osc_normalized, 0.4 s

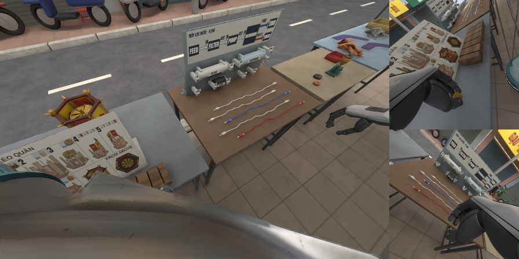R 520 -430 238, 3 -1 -100, 81 59 2, 21, tips 15 29 124, 24 65 125, 6 65 125. L -98 505 78, 0 -1 -100, -100 1 0, 10, tips 15 -35 124, 24 -59 126, 7 -60 125. Base. Head 15 56. Camera 107 18 647, 54 15 -83, 26 -97 0

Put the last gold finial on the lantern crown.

[0.000, 0.000, 0.000, 0.000, 0.000, 0.000, 0.54, 0.000, 0.000, 0.000, 0.000, 0.000, 0.000, 0.000, 0.000, 0.000, 0.335, 0.072, 0.406, -0.005, -0.007, -0.071, 1.00, 0.005, -0.009, 0.000, 0.000, 0.007, -0.004, 0.000, 0.000, 0.000, 0.000, 0.000, 0.000, 0.000, 0.000]
